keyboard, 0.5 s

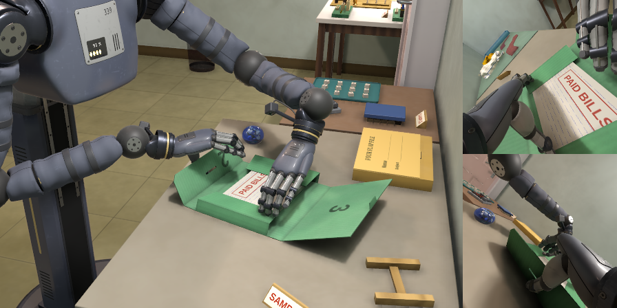R -16 586 1114, 64 76 12, 74 -65 19, 78, tips 14 0 125, 21 94 126, 4 93 125, -12 94 122, -28 95 107. L 114 619 1004, -2 100 -5, 54 5 84, 96, tips 15 37 104, 21 -130 107, 4 -131 107, -13 -131 104, -31 -125 83. Base. Camera 1392, 0 45 89, 100 0 0

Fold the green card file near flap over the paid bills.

R> d13 r19 s8 x10 L> middle 0 1 0
